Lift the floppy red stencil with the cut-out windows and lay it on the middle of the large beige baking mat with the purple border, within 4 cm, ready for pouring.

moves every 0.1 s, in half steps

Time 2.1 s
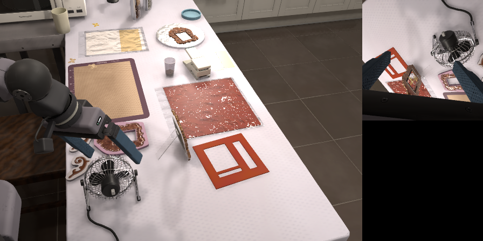C544 R466646375536591519410529533128e366598370

hold
R500496500
R500488500e500488500
R500476500e500474500
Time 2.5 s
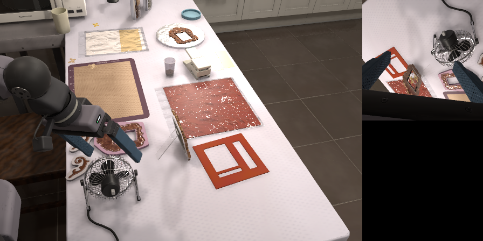C544 R466644375536591519410529533128e366597370

R500466500e500462500
R500456500e500458500
R500448500e502456500
R500450500e502458500
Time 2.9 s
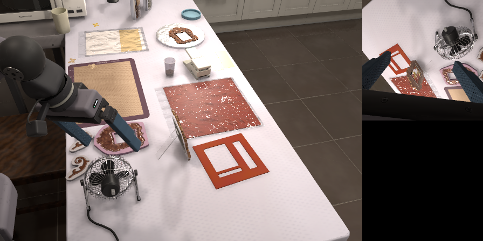C544 R466634375536591519410529533128e366588370

R500454500e502458500
R500458500e500458500
R500458500e500458500
R500460500e500458500
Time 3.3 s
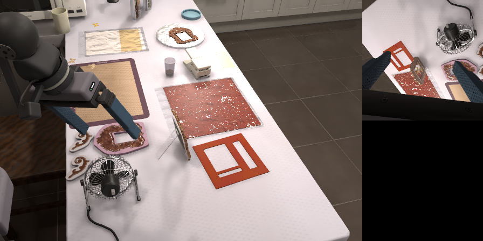C544 R466624375536591519410529533128e366579370

R500458500e500458500
R500458500e500458500
R500458500e500460500
R500462500e500460500
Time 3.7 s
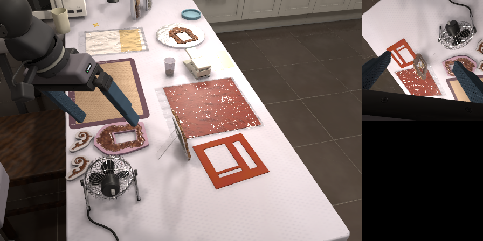C544 R466615375536591519410529533128e366570370

R500462500e500460500
R500462500e500460500
R500460500e500460500
R500462500e500460500
